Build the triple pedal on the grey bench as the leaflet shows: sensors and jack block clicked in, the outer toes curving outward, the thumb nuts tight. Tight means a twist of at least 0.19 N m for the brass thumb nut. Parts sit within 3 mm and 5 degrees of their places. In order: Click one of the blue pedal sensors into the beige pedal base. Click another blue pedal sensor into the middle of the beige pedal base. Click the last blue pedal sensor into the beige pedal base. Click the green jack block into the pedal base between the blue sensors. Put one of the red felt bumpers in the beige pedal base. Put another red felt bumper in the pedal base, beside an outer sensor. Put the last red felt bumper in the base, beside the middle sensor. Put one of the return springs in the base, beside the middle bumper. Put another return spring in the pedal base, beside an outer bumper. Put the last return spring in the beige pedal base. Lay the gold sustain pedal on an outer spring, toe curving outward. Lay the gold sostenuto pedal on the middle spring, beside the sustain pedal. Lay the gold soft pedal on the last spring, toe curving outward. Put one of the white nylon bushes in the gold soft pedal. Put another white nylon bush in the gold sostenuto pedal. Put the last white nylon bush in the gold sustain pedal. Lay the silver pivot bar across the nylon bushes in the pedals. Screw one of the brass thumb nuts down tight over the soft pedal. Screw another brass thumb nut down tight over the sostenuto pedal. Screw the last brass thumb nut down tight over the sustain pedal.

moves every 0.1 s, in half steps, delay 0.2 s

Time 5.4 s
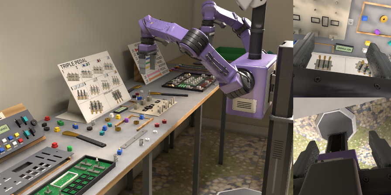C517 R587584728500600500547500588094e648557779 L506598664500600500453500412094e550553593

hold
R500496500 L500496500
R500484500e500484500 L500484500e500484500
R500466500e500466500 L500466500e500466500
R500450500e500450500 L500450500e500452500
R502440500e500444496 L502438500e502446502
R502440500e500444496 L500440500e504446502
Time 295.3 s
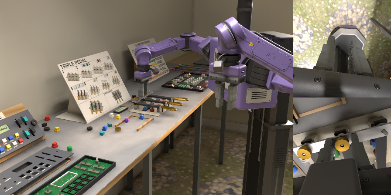C517 R499637695500600500538500592033e563573748 L563588499500600500424500566027e635574490

R500502500500486500500
hold
hold
hold
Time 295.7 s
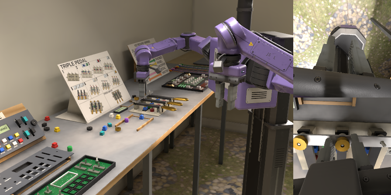C517 R499637695500600500523500597033e563573748 L563588499500600500424500566027e635574490

R500500500500524500481
R500500500500550500500
R500500500500586500500
R500500500500610500500
R500498500500626500500
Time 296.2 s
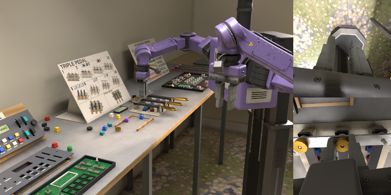C517 R499637695500600500536500593024e563573748 L563588499500600500424500566027e635574490

R500498500500630500500
R500498500500632500500
R500498500500632500500
R500498500500632500500
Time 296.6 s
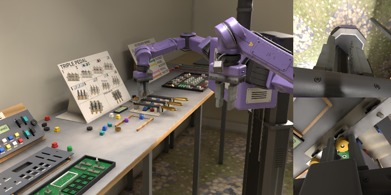C517 R499637695500600500589500545024e563573748 L563588499500600500424500566027e635574490

R500498500500632500500
R500498500500632500500
R500498500500632500500
R500498500500632500500
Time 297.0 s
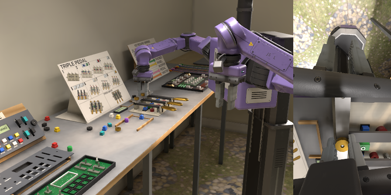C517 R499637695500600500593500464024e563573748 L563588499500600500424500566027e635574490

R500498500500630500500
R500498500500630500500
R498498500500632500500
R498498500500632500500
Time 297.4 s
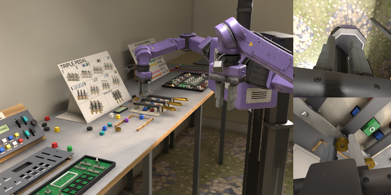C517 R499637695500600500536500407024e563573748 L563588499500600500424500566027e635574490

R500498500500632500500
R500498500500632500500
R500498500500628500500
R500498500500608500500
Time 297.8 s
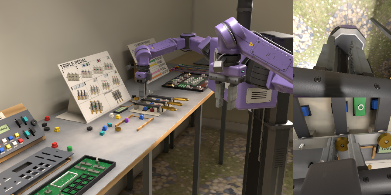C517 R499637695500600500455500411023e563573748 L563588499500600500424500566027e635574490

R500498500500586500500
R500498500500572500500
R500498500500566500500
R500498500500566500500
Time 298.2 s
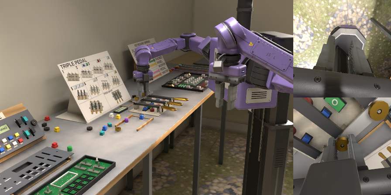C517 R499637695500600500408500461023e563573748 L563588499500600500424500566027e635574490

R500498500500566500500
R500498500500566500500
R500498500500566500500
R500498500500566500500
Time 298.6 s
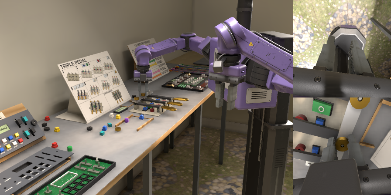C517 R499638695500600500400500503023e564574748 L563588499500600500424500566027e635574490

R500498500500566498500
R500498500500566500500
R500498500500564500500
R500498500500558500500
